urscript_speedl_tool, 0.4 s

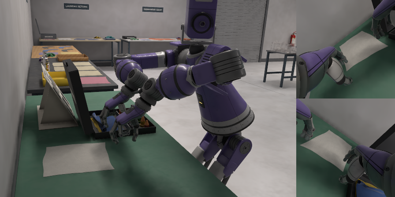R -133 453 1194, 0 100 0, -96 0 -28, 52, tips 15 13 124, 24 80 125, 6 80 125, -10 40 66. L -73 454 1034, 0 100 1, 96 0 29, 52, tips 15 -14 124, 24 -80 125, 7 -81 125, -10 -40 66. Base. Camera 556, 1 27 96, 100 -3 0

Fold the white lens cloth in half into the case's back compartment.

speedl(in_tool([0.000, 0.008, 0.002, 0.00, 0.00, 0.00]), a=5) # right
rq_move(126) # right
set_thumb([0.000, 0.006, 0.000]) # right
set_index([0.000, -0.006, 0.002]) # right
set_middle([0.000, -0.008, 0.000]) # right
set_ring([0.000, 0.000, 0.000]) # right
speedl(in_tool([0.000, -0.008, 0.002, 0.00, 0.00, 0.00]), a=5) # left
rq_move(126) # left
set_thumb([0.000, -0.008, 0.000]) # left
set_index([0.000, 0.008, 0.000]) # left
set_middle([0.000, 0.008, 0.000]) # left
set_ring([0.000, 0.000, 0.000]) # left
set_base([0.000, -0.001, 0.000])
